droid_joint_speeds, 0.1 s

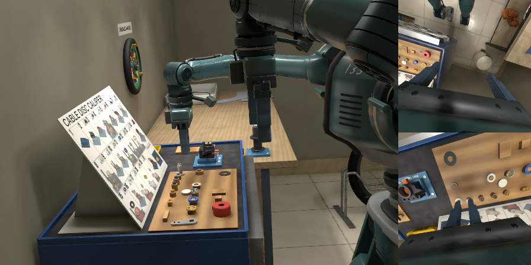R joints 93 53 -90 98 92 -93 49, 477 -270 94, -1 0 -100, 8 100 -1, 17. L joints 132 51 -98 120 -55 98 -110, 326 183 263, 0 0 -100, 0 100 0, 110. Torso joints 465. Base. Camera 419 953 466, 1 -97 -26, -100 1 -8

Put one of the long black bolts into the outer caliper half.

[-0.09, -0.68, 0.05, -0.45, -0.05, 0.04, 0.23, 0.84, 0.00, -0.01, 0.00, 0.00, 0.00, 0.00, 0.01, 0.00, 0.000, 0.000, 0.000, 0.00]
